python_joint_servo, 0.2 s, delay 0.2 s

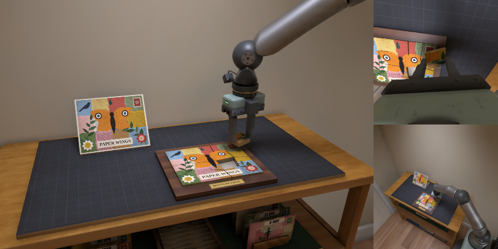R joints 8 33 -14 96 10 52 52, 553 -173 71, 0 0 -100, -98 -21 0, 48. Torso joints 471. Base. Camera 942 545 449, -28 -87 -40, -95 30 1
arm.servo_j([0.145, 0.584, -0.246, 1.676, 0.174, 0.905, 0.902])
arm.gripper.move(0.048)
torso.move(0.471)
base.move(0.000, 0.000, 0.000)

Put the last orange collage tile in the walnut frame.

arm.servo_j([-0.004, 0.688, -0.280, 1.511, 0.217, 0.977, 1.236])
arm.gripper.move(0.045)
